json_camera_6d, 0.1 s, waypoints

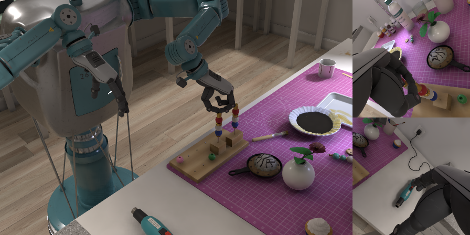R -173 -40 1030, 4 82 57, 74 36 -56, 96, tips 15 -12 123, 21 106 124, 4 106 125. L 126 -14 1182, 4 83 56, -100 3 4, 0, tips 17 -40 107, 20 -52 108, 7 -44 74. Camera 828, -4 -82 -57
{"right": {"position": [-0.173, -0.040, 1.030], "rotation": [0.666, -0.449, 0.596, 0.745, 0.356, -0.564], "gripper": 0.096, "thumb": [0.015, -0.012, 0.123], "index": [0.021, 0.106, 0.124], "middle": [0.004, 0.106, 0.125]}, "left": {"position": [0.126, -0.014, 1.182], "rotation": [-0.016, 0.562, -0.827, -0.999, 0.028, 0.038], "gripper": 0.000, "thumb": [0.017, -0.040, 0.107], "index": [0.020, -0.052, 0.108], "middle": [0.007, -0.044, 0.074]}}

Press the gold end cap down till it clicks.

{"right": {"position": [-0.172, -0.039, 1.030], "rotation": [0.666, -0.448, 0.596, 0.745, 0.357, -0.564], "gripper": 0.096, "thumb": [0.015, -0.012, 0.123], "index": [0.021, 0.106, 0.124], "middle": [0.004, 0.106, 0.125]}, "left": {"position": [0.126, -0.001, 1.193], "rotation": [-0.017, 0.571, -0.821, -0.999, 0.022, 0.036], "gripper": 0.000, "thumb": [0.018, -0.049, 0.101], "index": [0.021, -0.041, 0.102], "middle": [0.007, -0.044, 0.071]}}
